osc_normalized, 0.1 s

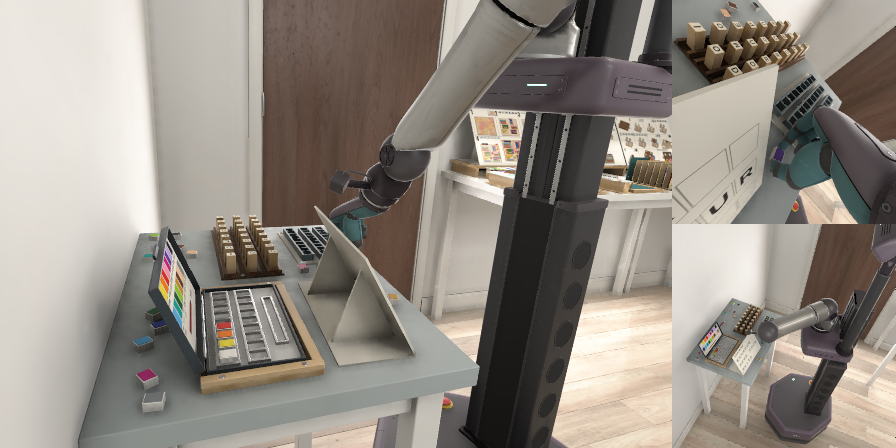R 367 -97 18, 0 0 -100, 8 -100 0, 7, tips 15 31 124, 15 62 125, 7 43 72, -10 40 64, -21 39 58. Base. Camera 774 505 300, -52 -81 -28, -85 53 5

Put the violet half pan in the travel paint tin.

[0.065, -0.033, 0.063, -0.001, -0.014, 0.084, 1.00, 0.000, 0.000, 0.000, 0.000, 0.000, 0.000, 0.000, 0.000, 0.000, 0.000, 0.000, 0.000, 0.000, 0.000, 0.000, 0.000, 0.000, 0.000]
